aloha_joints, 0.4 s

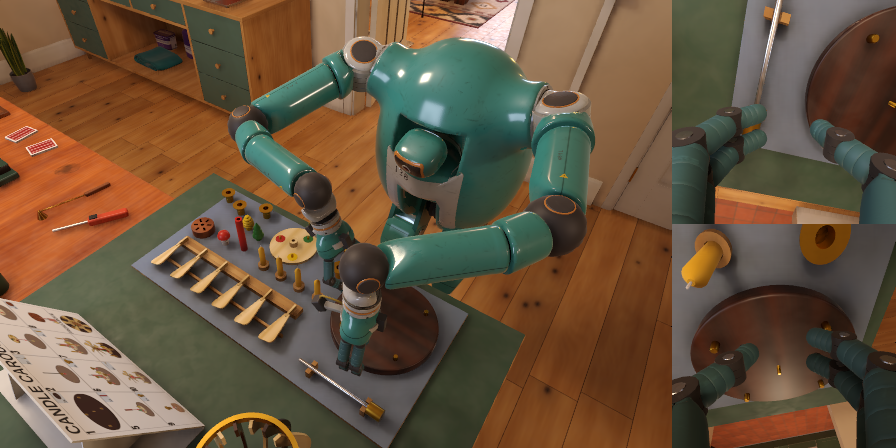R joints 78 43 -62 103 87 -76 -102, 424 -6 92, -8 35 -93, -99 8 11, 38, tips 0 -29 146, 12 26 147, -12 26 147. L joints 97 39 -76 65 -88 87 -122, 585 117 131, -1 0 -100, -98 -21 1, 35, tips 0 30 146, 12 -22 147, -12 -22 147. Torso joints 466. Base. Camera 946 321 850, -59 -41 -69, -58 81 0
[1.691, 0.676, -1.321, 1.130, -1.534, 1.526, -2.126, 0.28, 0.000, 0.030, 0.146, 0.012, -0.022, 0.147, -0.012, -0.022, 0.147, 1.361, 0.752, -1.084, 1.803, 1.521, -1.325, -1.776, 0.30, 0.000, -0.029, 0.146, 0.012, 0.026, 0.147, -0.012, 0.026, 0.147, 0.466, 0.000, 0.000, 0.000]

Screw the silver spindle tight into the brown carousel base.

[1.648, 0.571, -1.341, 0.923, -1.564, 1.463, -2.456, 0.16, 0.000, 0.019, 0.144, 0.012, -0.016, 0.146, -0.012, -0.016, 0.146, 1.345, 0.724, -1.092, 1.754, 1.521, -1.304, -1.891, 0.28, 0.000, -0.027, 0.146, 0.012, 0.025, 0.147, -0.012, 0.025, 0.147, 0.466, 0.000, 0.000, 0.000]
